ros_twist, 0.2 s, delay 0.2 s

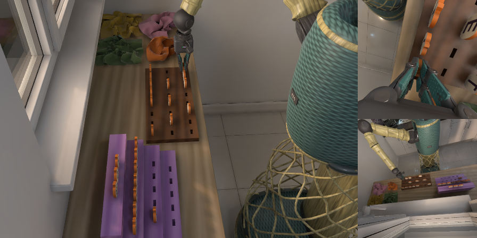R 514 -491 51, 0 0 -100, 100 -2 0, 7. Camera 669 877 1026, -7 -72 -69, -100 9 1

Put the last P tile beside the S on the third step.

twist: {linear: {x: 0.016, y: 0.083, z: 0.176}, angular: {x: 0.00, y: 0.00, z: 0.00}}
gripper: {position: 0.000}
